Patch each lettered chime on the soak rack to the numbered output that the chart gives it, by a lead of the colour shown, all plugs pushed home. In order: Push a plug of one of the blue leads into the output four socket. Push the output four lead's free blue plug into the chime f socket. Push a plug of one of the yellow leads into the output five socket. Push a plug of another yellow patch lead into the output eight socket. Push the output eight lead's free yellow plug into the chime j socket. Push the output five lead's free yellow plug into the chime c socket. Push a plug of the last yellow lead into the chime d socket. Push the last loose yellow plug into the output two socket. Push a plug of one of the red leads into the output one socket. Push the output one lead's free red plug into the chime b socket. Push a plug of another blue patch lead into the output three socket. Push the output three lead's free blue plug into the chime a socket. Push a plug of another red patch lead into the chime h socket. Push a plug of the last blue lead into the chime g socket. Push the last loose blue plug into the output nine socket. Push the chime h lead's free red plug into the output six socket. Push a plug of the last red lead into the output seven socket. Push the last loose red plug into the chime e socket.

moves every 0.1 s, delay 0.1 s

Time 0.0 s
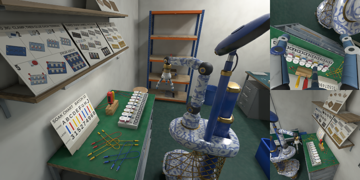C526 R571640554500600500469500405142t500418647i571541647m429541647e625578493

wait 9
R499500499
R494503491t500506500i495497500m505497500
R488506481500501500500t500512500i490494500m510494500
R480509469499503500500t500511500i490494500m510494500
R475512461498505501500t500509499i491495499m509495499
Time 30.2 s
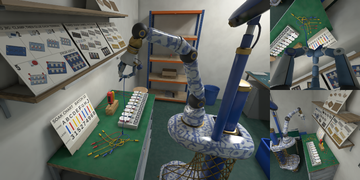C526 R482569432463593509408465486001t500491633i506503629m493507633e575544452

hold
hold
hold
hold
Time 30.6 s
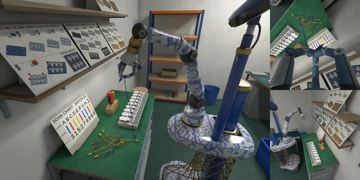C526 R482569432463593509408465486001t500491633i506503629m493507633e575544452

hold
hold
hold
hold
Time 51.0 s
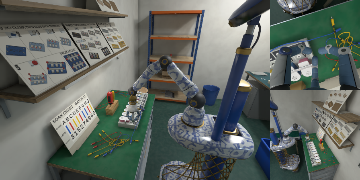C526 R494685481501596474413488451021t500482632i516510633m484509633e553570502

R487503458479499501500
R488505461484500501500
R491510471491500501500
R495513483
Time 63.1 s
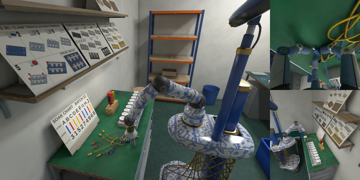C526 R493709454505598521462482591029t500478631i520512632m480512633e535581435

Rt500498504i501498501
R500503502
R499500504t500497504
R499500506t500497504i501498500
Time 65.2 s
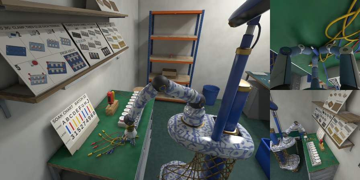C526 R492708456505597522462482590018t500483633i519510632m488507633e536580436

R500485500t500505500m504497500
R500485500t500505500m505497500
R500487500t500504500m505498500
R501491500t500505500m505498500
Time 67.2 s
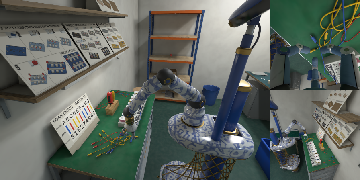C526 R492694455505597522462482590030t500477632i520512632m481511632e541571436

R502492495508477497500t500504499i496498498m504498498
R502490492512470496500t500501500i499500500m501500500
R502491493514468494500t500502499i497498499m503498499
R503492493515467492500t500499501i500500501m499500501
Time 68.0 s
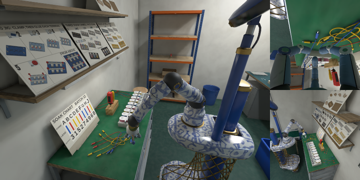C526 R493691452494586550410474534025t500479633i518510632m482510632e548573421

R500506500501498499500
hold
R500501500500500500500
hold
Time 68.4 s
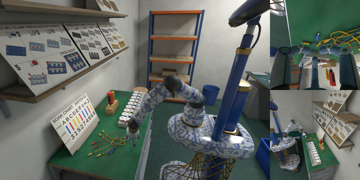C526 R493693452494586551409474532025t500479633i518510632m482510632e547574420

hold
hold
R497509504500498500500
R495519508500495500500
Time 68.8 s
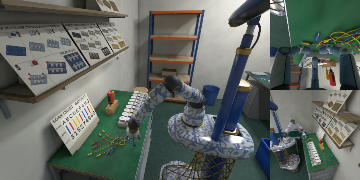C526 R493694452493586551409474531025t500479633i518510632m482510632e547575420

R494524510500493500500
R495523509500493500500
R497519506
R498516502500497501500
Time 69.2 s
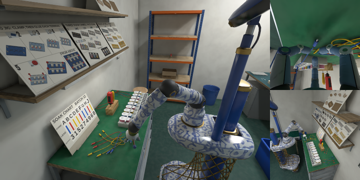C526 R491703455489586551406474523025t500479633i518510632m482510632e543582419

R499513500
R500510500
R500509500
R500509500
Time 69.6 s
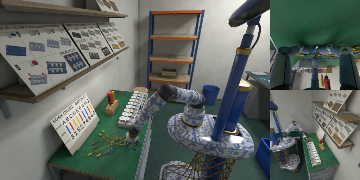C526 R491708456488585551406474522025t500479632i518510632m482510632e541586417

R500507500
R500507500
Ri502499501
Rt500498502
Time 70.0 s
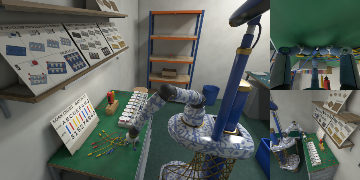C526 R491708455488586550406475522024t500481631i517512632m482510632e541586418

Rt500497502i502498501
hold
Rt500501502i500497501m502499500
R499504502t500504501i498496501m504498500
R499502504
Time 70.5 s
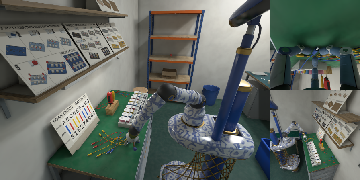C526 R491708455489586550406475522022t500481632i516511632m483509632e541585418

R498503505t500504501i497496501m504498501
R499504505t500504500i497497500m504498500
Rt500504500i496498500m504498500
Rt500504500i496497500m505497499
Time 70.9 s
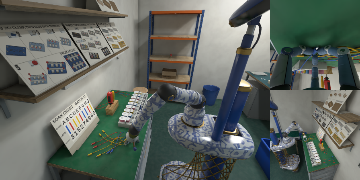C526 R491708456488586550406474522013t500486632i513508632m488507633e541586418

Rt500502500i499499500m504497500
R499503502t500499500i501500500m504498500
R499500502t500501499i498498499m502499499
R499497501500500500500t500503498i495496497m504498497
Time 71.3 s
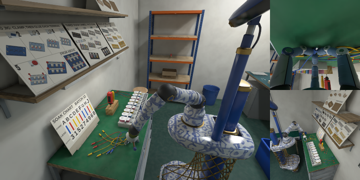C526 R490708457488586550406474522010t500486632i512508632m491505632e541586418

R500493501
R500489500t500504498i495497497m504498497
R500486500t500505497i495496496m505497496
R500484500
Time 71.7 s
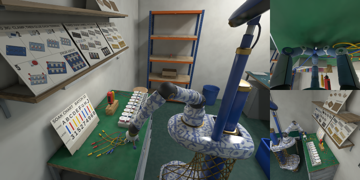C526 R490704457488586550406474522008t500486632i510507632m492505632e542582419

R500482500i495496496
R500483500
R500490500
hold
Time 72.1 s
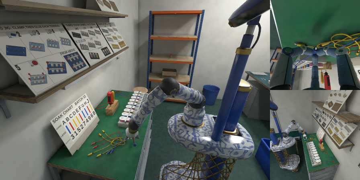C526 R490698457488586550406474522008t500486632i510507632m492505632e544578420

hold
R507500506499507500500
R513500512497515500500
R516500516495524500500
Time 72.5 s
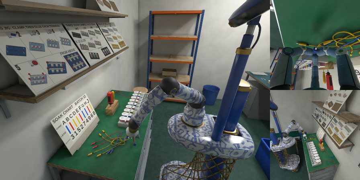C526 R493698459493587549409474532007t500487632i510507632m492505631e544577422

R516501516494530500500
R516501517495534500500
R517501517497535499500t500506497i494495496m506496496
R518502517500535498500t500507496i494494495m506496495
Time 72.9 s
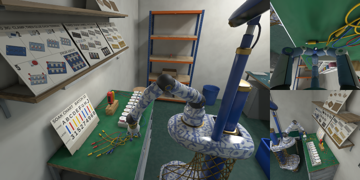C526 R501699466514590542433477571007t500487632i510507632m492505631e539577431

R518502517502535497500i493494495m507495495
R517503517504534496500i493494494e486512517
R516505517505531496500e486514516
R512510513504521497500e488515509
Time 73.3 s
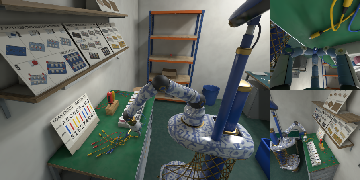C526 R509701473538586533476475594006t500487632i509507632m493505631e534581437

R507514507502510499500t500506496i495494495m505497496
R504512503t500505497i496494496m504497497
R502506502
R501502501
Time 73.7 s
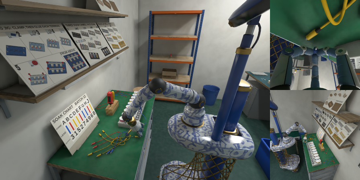C526 R511704474540586532481474595007t500487633i509507632m493505631e532585438

hold
R500500500
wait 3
R500504500
R500507500
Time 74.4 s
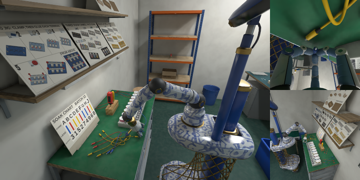C526 R511705474540586532480474594007t500487633i509507632m493505631e531586438

R500509500
R500507500
R500505500
R500503501
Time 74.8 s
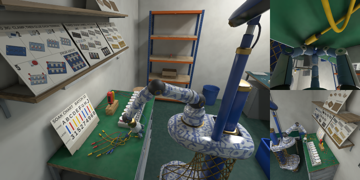C526 R511708474540586532480474594007t500487633i509507632m493505631e530588438

hold
hold
hold
Rt500503498i498497498m502499499
Rt500500501i499500500m501500500
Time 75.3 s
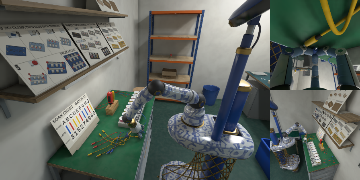C526 R511708475540586532480474595006t500487633i509507632m493505631e530588438

Rt500499500i501500500m499500500
Rt500498500i502501500m498501500
Rt500497500i503501500m497502500
Rt500496500i503502500m497502500
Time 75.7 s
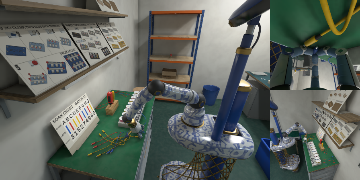C526 R511708475540586532480474595009t500486632i510508632m492505631e530588438

Rt500491500i507503500m492505501
Rt500490501m492504501
Rt500491501
R500501499t500493502
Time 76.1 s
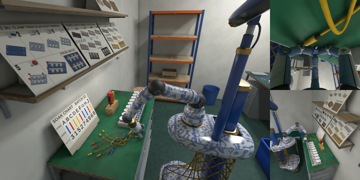C526 R511708475540586532480474595023t500479631i516511632m484509632e530588438

R500496499
R501487499i501500501
R501475502498500502500t500499501
R500464505495500506500t500504500
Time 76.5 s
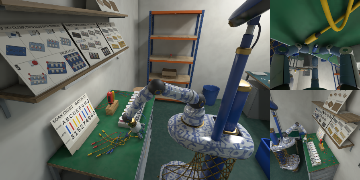C526 R511705474540586532480474595029t500474633i518511632m482510632e532583438

R500460510492500511500t500505500
R501461515488500515500
R502465518487501516500
R501467519488501514500
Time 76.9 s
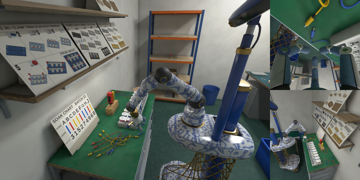C526 R510689479524595519484484597026t500478633i518511633m482510632e544563450

R500476514492500510500
R500488507
hold
hold
